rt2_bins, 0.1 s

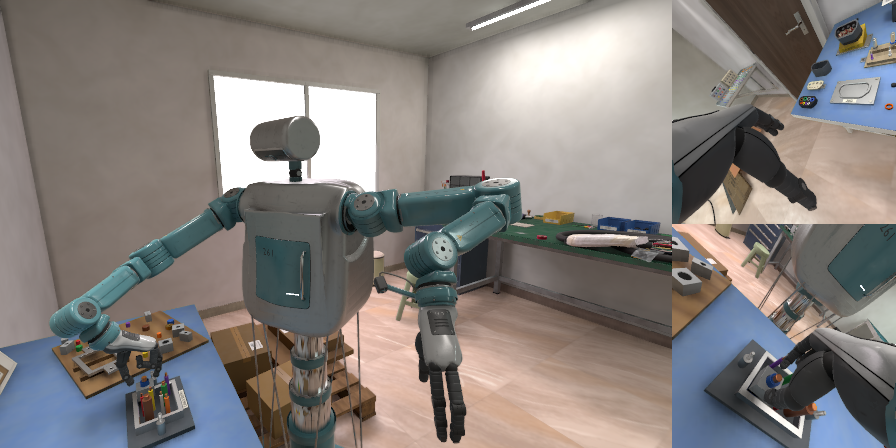R 435 -192 88, -1 -1 -100, -89 45 1, 25, tips 16 20 125, 15 74 125, 6 45 63. L 373 499 248, 0 0 -100, -86 -50 0, 96, tips 15 12 123, 21 -106 124, 4 -106 125. Base. Camera 821 598 606, -85 -50 -19, -50 86 -2

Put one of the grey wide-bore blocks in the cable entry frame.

0 128 128 129 128 128 128 184 128 128 128 128 128 128 128 127 130 128 128 128 128 128 128 0 128 128 128 128 128 128 128 128 128 128 128 128
